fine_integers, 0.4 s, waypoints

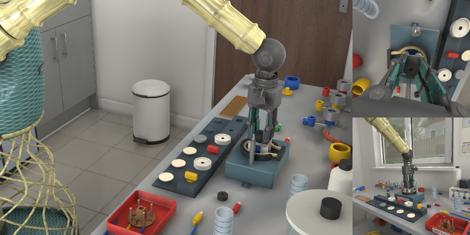R 901 -300 117, 0 0 -100, -82 57 0, 33. Camera 680 -1482 747, -1 90 -45, 100 2 1
90133,-29988,11688,-14545,27780,35,3268

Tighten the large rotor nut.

90058,-30012,11848,-4278,31063,-95,2487
